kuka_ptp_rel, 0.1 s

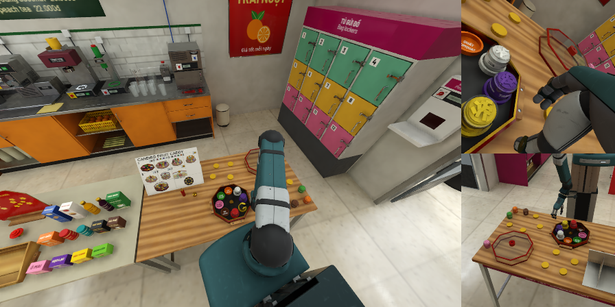R joints 34 75 129 -61 0, 354 -177 102, 0 0 -100, 83 -56 0, 56, tips 15 11 124, 21 82 125, 4 83 125. Torso joints 935. Base. Head -25 48. Camera 11 139 1066, 61 -28 -74, -42 -91 0

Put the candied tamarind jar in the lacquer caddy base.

PTP_REL {A1 3.61, A2 -0.32, A3 -0.83, A4 1.10, A5 -0.05}
GRIP(56.1)
